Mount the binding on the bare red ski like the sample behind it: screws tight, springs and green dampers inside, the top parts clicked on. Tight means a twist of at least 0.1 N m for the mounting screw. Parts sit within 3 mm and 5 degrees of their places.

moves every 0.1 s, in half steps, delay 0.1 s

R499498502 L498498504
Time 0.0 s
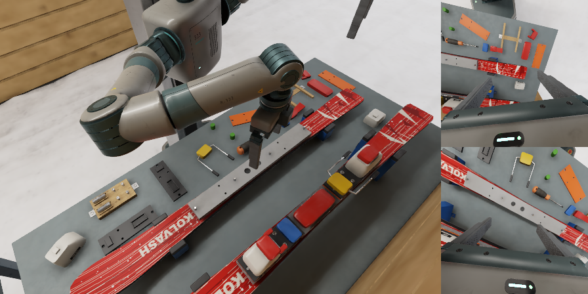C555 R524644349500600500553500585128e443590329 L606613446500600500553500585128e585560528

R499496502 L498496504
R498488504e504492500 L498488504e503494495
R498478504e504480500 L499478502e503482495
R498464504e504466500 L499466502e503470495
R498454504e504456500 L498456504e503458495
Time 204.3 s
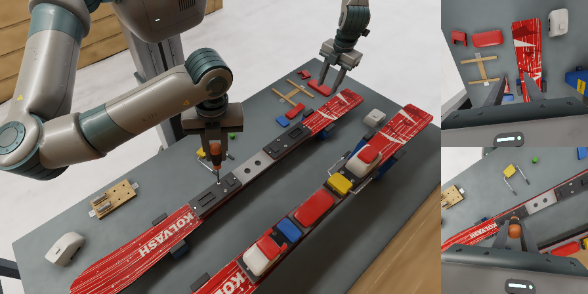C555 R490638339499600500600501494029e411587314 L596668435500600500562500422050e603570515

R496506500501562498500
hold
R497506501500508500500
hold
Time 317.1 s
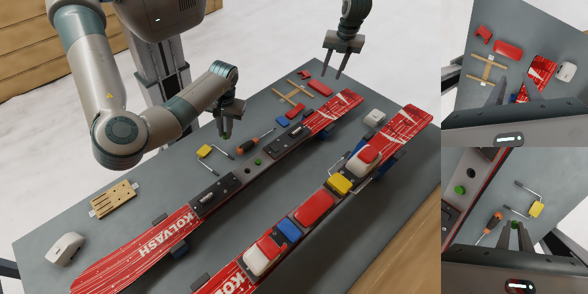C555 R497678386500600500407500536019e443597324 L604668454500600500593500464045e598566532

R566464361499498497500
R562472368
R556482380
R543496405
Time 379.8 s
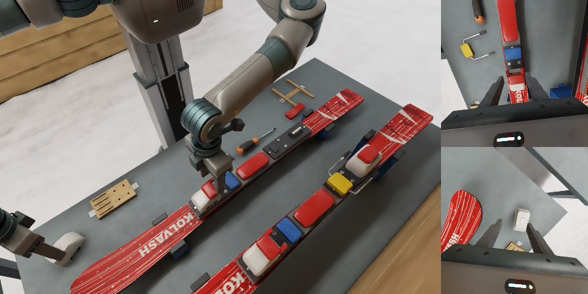C555 R375674292500600500409500542070e323565348 L490659335500600500564500423060e550575399

R487532521 L614482620502488501500e630480585
R496518507 L615488623502486501500e625480594
R498510504 L615490623502486501500
R498504504 L614492625503486499500
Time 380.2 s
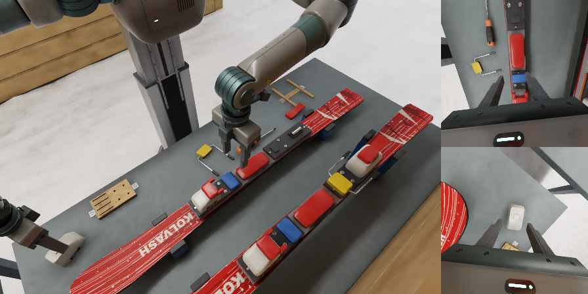C555 R372679296500600500410500543070e323565348 L506656351500600499568499427060e567572410

L614494625503488499500
L614496625503488499500
L616498625502488501500e590486633
R501498503 L614498625502486501500
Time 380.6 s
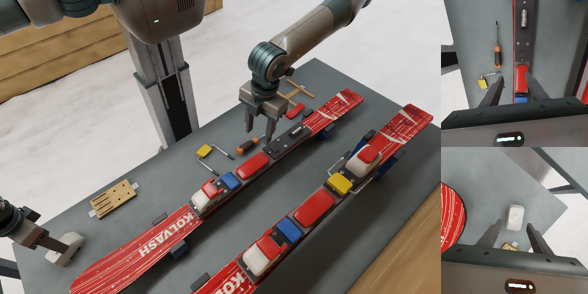C555 R372680296500600500410500543070e323566348 L525655371500600499574499432060e585571429

L614500625502486501500
L612502624503486499500
L614504625503488499500
L612504624501488498500
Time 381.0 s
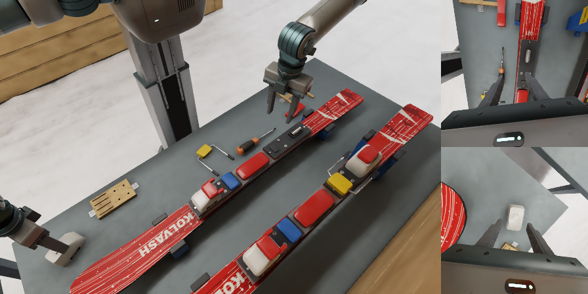C555 R372680296500600500410500543070e323565348 L544655391500600499579500438060e599569454

L613506622500488500500e534488665
L613506622500486500500
L613508622500486500500
L612510624503486499500
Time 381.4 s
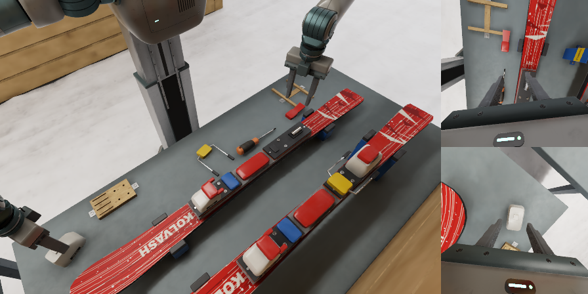C555 R372680296500600500410500543070e323566348 L565656413500600499584500445060e606567489

L613512622501488498500
L613514622501488498500e481492649
L613518622500486500500e473492639
L609522617500486500500
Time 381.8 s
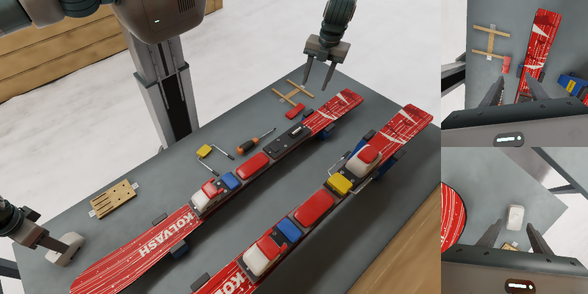C555 R372680296500600500410500543070e323566348 L584658433500600500587500451060e603566515

L600526608500488500500
L584530591501490498500
L563532570501492498500
L540530545
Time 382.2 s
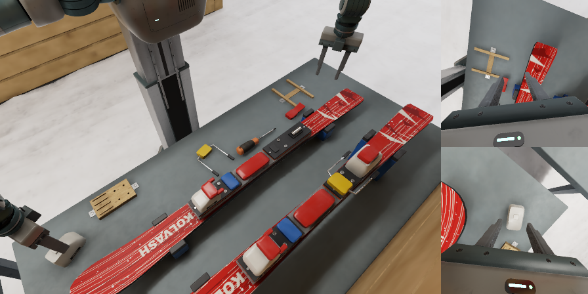C555 R372680296500600500410500543070e324566348 L598662448499600500590501457060e599566529

L521524524
L509516509
L501510503
hold
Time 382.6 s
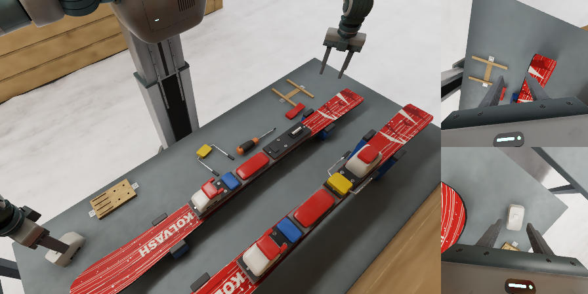C555 R372680296500600500410500543070e324566348 L604667454500600500591500459060e598567533

hold
hold
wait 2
R497500501
L498500499
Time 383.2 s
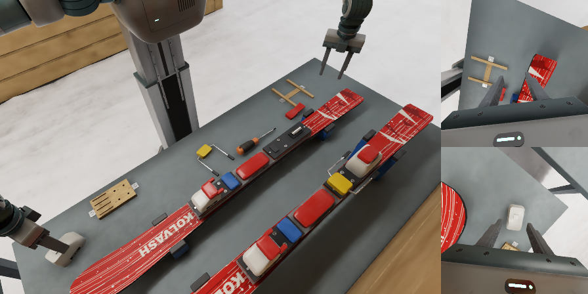C555 R372680296500600500410500543070e324566348 L604667454500600500591500459060e598568532

hold
hold
hold
R498508504
R496520503500502500500
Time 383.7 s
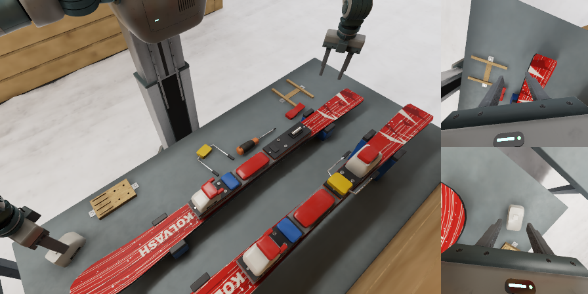C555 R372681296500600500410500543070e324566347 L604667453500600500591500459060e598568532

R496538503
R497550501
R498554504
R501550503
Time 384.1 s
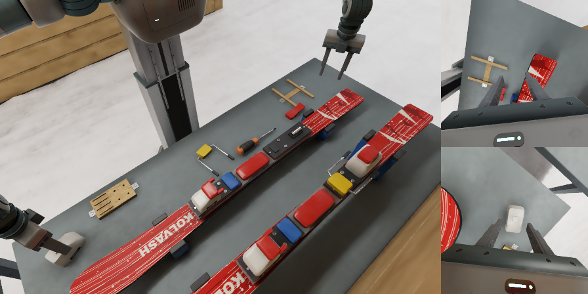C555 R372687296500600500410500543070e326568345 L604667453500600500591500459060e598568532

R499536502
R501522503
hold
hold
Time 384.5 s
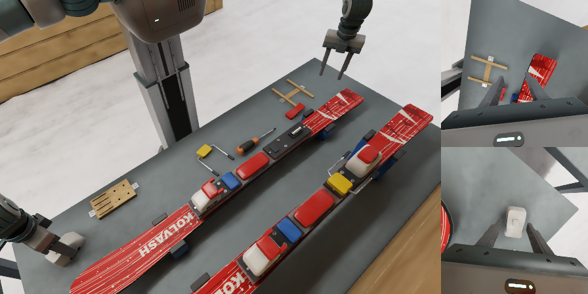C555 R372693296500600500410500543070e328569343 L604668453500600500591500459060e598568532

R499500502
hold
hold
R499520502
R499538502
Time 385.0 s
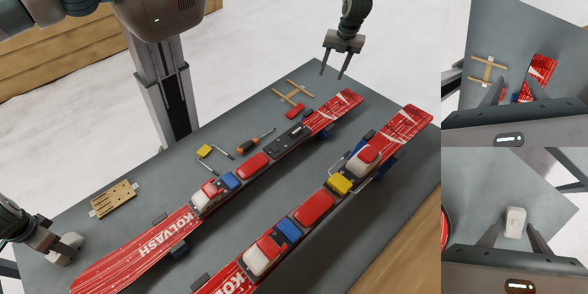C555 R372693296500600500410500543070e328570343 L604667453500600500591500459060e598568532

R499540502
R499526502e517508484
R499510502498500499500
R502502501
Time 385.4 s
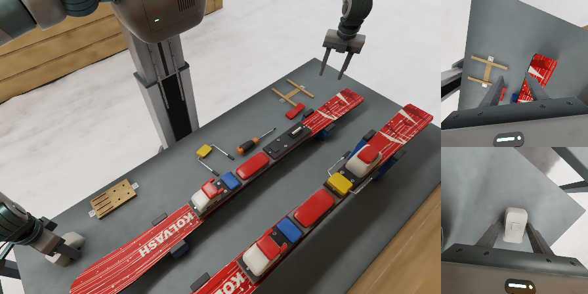C555 R372700296500600500410500543070e331572340 L604667453500600500591500459060e598568532

hold
hold
hold
R499498502500500500460
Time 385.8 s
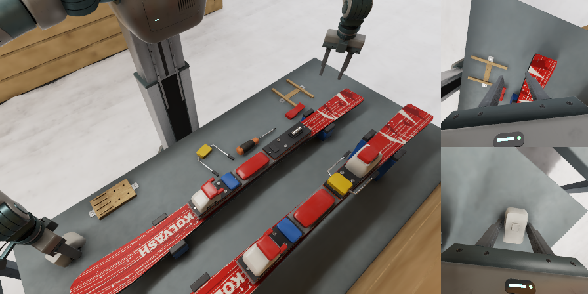C555 R372700296500600500410500543070e331571340 L604667453500600500591500459060e598568532

R499498502500500500460
R499498502500500500460
R499498502500500500490
R499496502500500500490
R499490502500500500490
R504480504
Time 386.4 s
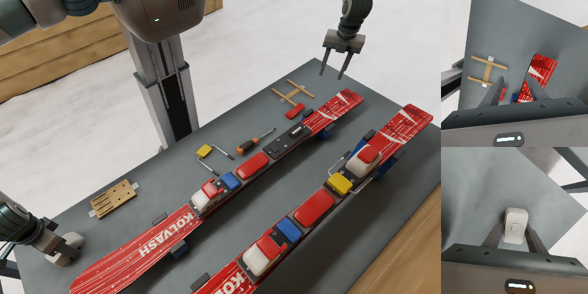C555 R372700296500600500410500543055e331571340 L604668453500600500591500459060e598568532

R528462516500502500500
R558444531500504500500
R592434548500508500500
R617434561500508500500
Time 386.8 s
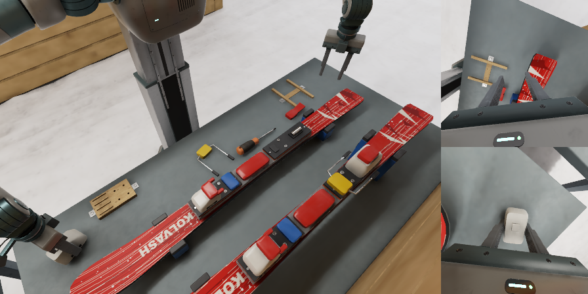C555 R377694299500600500411500545055e329570342 L604667453500600500591500459060e598568532

R634438567501510498500 L501500503
R639444570501510498500
R641448571501510498500e555508454
R643450572500510500500e568510445
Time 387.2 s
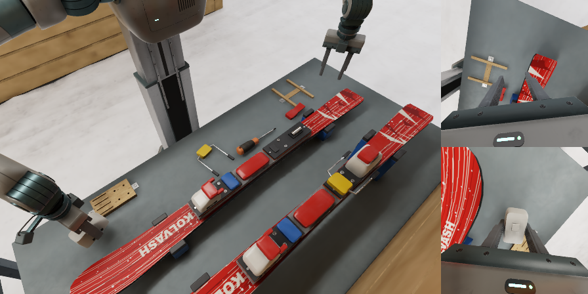C555 R399684309500600500413500550055e334570337 L604668453500600500591500459060e598568532

R642452574502510501500e582514438
R644456575502510501500e596516434
R644458575501510498500e607518435
R644458575501510498500e620516435
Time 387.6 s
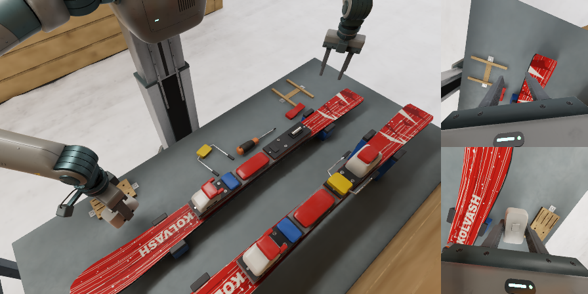C555 R423677321500600500416500555055e349573327 L604668453500600500591500459060e598568532

R644460575501510498500e633514437
R644460575500510500500
R644464575500510500500
R646464575500508500500
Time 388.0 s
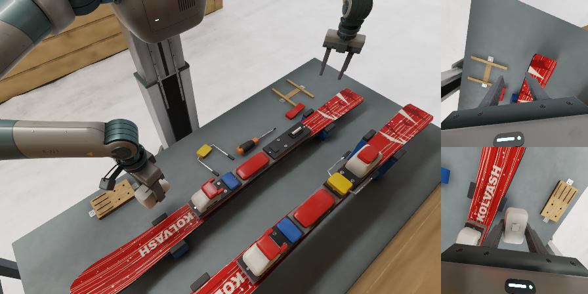C555 R444671331500600500419500559055e365575319 L604668454500600500591500459060e598568532

R646466575501508498500
R646468575501510498500e673512477
R644468575501510498500e676504488
R644470575500510500500
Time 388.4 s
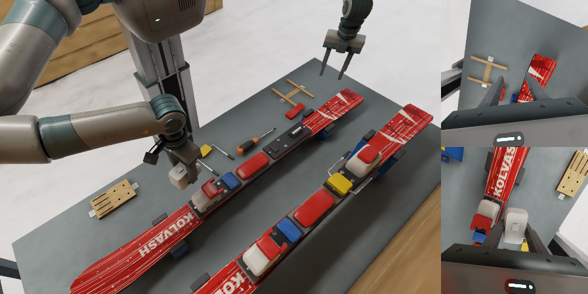C555 R469666343500600500422500563055e392577312 L604668454500600500591500459060e598568532

R644472575500510500500
R646474575501510498500
R646478575501510498500
R646478575501510498500
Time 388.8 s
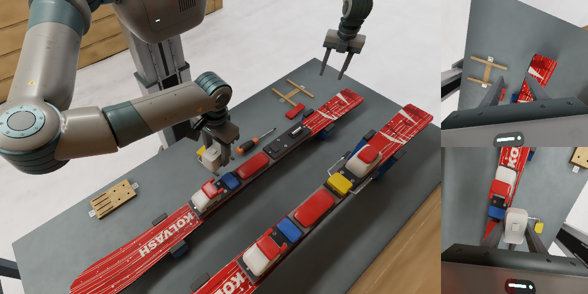C555 R493661355499600500426500567055e421578313 L604668454500600500591500459060e598568532

R646482575501510498500e658504555
R646486575499510497500e654502564
R646490575499510497500e647500572
R646496575499510497500
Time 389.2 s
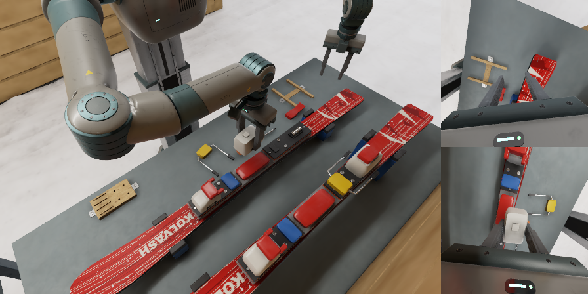C555 R521659369499600500431499572055e454579324 L604668454500600500591500459060e598568532

R645504573499510497500
R643514572499510497500
R630530566499508497500
R613544557499508497500
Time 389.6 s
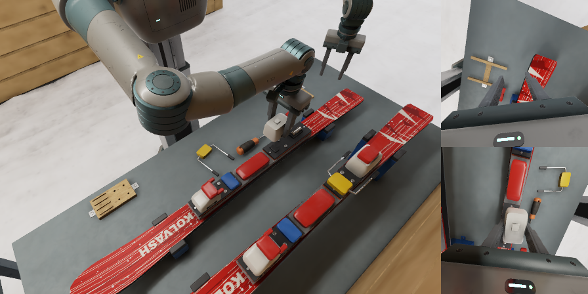C555 R545660381499600500435499576055e476582340 L604668454500600500591500459060e598568532

R579554540499506497500
R546556523e538530553
R521540508499502497500
R504524500
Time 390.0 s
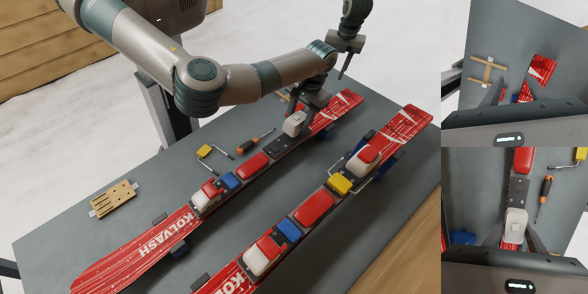C555 R558667388499600500438499578055e484586349 L604668454500600500591500459060e598568532

R499512497
R497508501
R497506501
R497504501
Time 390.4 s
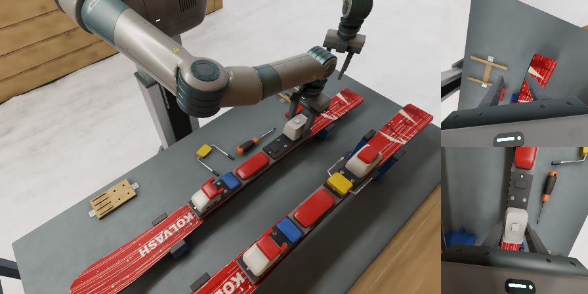C555 R559671388500600500438500578055e484588351 L604668454500600500591500459060e598568532

hold
R496500500
hold
hold
hold
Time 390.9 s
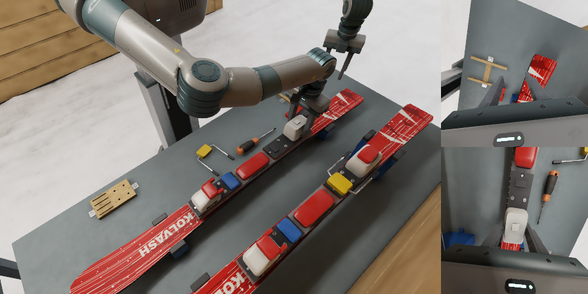C555 R559672388500600500438500578055e484588351 L604668454500600500591500459060e598568532

hold
hold
hold
R495496497
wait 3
R497498501
